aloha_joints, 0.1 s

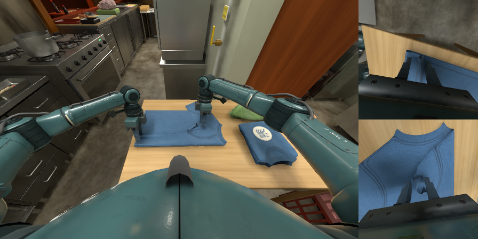R joints 71 17 -81 57 85 -97 -50, 513 -122 832, -30 0 -95, -95 1 30, 33. L joints 63 38 -75 89 82 -98 -41, 427 194 832, -30 0 -95, 95 0 -30, 36. Torso joints 393. Base. Head 0 49. Camera 107 0 1318, 66 0 -75, 0 -100 0
[1.091, 0.671, -1.316, 1.561, 1.429, -1.712, -0.711, 0.32, 1.243, 0.289, -1.419, 0.997, 1.475, -1.685, -0.865, 0.30, 0.393, 0.000, 0.000, 0.000, 0.001, 0.851]

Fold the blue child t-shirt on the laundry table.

[1.088, 0.695, -1.314, 1.620, 1.384, -1.675, -0.684, 0.32, 1.255, 0.325, -1.448, 1.079, 1.463, -1.628, -0.819, 0.34, 0.392, 0.000, 0.000, 0.000, 0.002, 0.851]
